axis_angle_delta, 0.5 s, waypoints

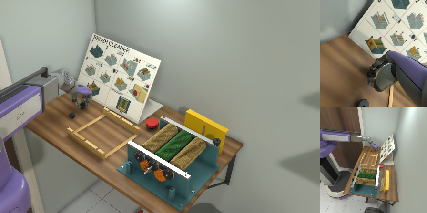R 666 302 29, 0 0 -100, 100 1 0, 20, tips 15 30 121, 24 65 123, 6 65 122, -8 31 75, -17 31 67. Base. Camera -146 -721 955, 66 47 -59, 61 -79 5

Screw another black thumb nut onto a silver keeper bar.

position: 1.9 -9.5 5.9; rotation: -0.01 0.01 1.00 13.3; gripper: 0.4; thumb: 0.2 1.1 -0.4; index: -0.1 -0.8 -0.2; middle: 0.0 -0.6 -0.2; ring: 0.0 -0.2 -0.7; little: 0.1 -0.2 -0.7
base: 0.0 0.0 0.0
